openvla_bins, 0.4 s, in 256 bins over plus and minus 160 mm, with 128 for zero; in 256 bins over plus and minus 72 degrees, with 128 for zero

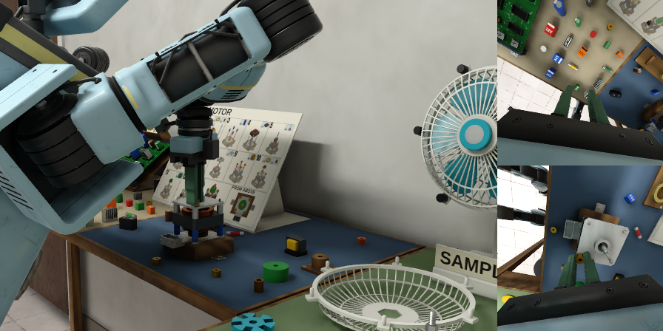R -104 61 1114, -1 99 17, 37 -15 92, 15. L -382 -45 1419, -2 99 17, 88 9 -46, 29. Base. Camera 371, 1 -99 -17

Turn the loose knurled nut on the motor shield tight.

128 128 128 127 161 134 69 128 128 128 128 128 128 66 128 128 128
